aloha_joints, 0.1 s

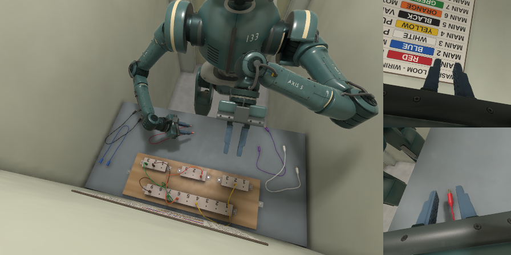R joints 11 45 -31 106 91 -83 96, 307 -147 56, -29 69 -67, 92 39 1, 32. L joints 96 24 -69 114 47 -104 76, 511 58 450, 82 0 -57, 0 100 1, 22. Torso joints 454. Base. Camera 676 18 906, -41 -16 -90, -24 97 -6
[1.670, 0.424, -1.199, 1.997, 0.826, -1.811, 1.318, 0.20, 0.185, 0.788, -0.540, 1.850, 1.596, -1.440, 1.680, 0.29, 0.454, 0.000, 0.000, 0.000]

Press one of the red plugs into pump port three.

[1.670, 0.423, -1.199, 1.997, 0.826, -1.811, 1.318, 0.20, 0.183, 0.785, -0.543, 1.842, 1.593, -1.438, 1.673, 0.17, 0.454, 0.000, 0.000, 0.000]
